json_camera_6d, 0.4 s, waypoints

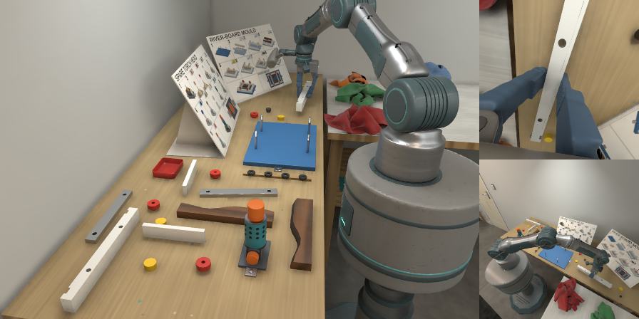R 258 -269 1651, 1 88 48, -96 -13 25, 22. Base. Camera 598, 0 -88 -48
{"arm": {"position": [0.258, -0.269, 1.651], "rotation": [-0.284, 0.462, -0.840, -0.959, -0.128, 0.253], "gripper": 0.022}, "base": [0.000, 0.000, 0.000]}

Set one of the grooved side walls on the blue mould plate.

{"arm": {"position": [0.243, -0.250, 1.511], "rotation": [-0.249, 0.463, -0.851, -0.969, -0.111, 0.223], "gripper": 0.000}, "base": [0.000, 0.000, 0.000]}
